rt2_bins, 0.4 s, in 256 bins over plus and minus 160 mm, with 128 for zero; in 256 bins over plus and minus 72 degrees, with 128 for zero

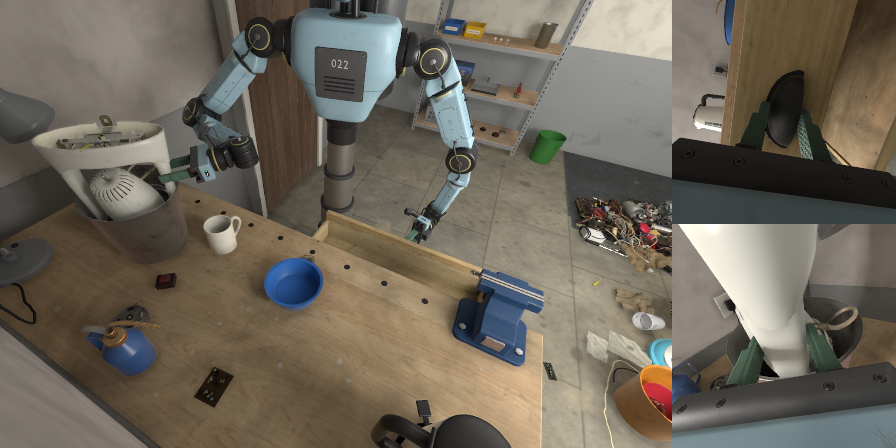R 405 -399 406, 50 -85 -14, -86 -51 0, 49. L 170 295 48, 84 -52 -12, -11 5 -99, 33. Camera 969 153 882, -71 -11 -70, -20 98 5

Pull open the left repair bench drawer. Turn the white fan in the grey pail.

0 146 146 128 128 128 107 164 113 132 128 128 128 128 255
